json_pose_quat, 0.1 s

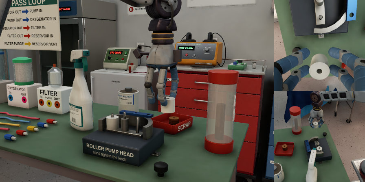R 647 -348 181, 0 -1 -100, 100 -4 0, 32, tips 18 -24 147, 18 24 146, -18 26 147, -18 -26 147. Base. Camera -42 -623 352, 87 45 -20, 46 -89 0
{"arm": {"position": [0.647, -0.348, 0.181], "rotation": [0.004, 0.721, 0.693, -0.003], "gripper": 0.032, "thumb": [0.018, -0.024, 0.147], "index": [0.018, 0.024, 0.146], "middle": [-0.018, 0.026, 0.147], "ring": [-0.018, -0.026, 0.147]}, "base": [0.000, 0.000, 0.000]}

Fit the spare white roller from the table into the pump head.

{"arm": {"position": [0.652, -0.297, 0.181], "rotation": [-0.001, 0.712, 0.702, -0.001], "gripper": 0.033, "thumb": [0.018, -0.025, 0.147], "index": [0.018, 0.024, 0.147], "middle": [-0.018, 0.022, 0.146], "ring": [-0.018, -0.022, 0.146]}}
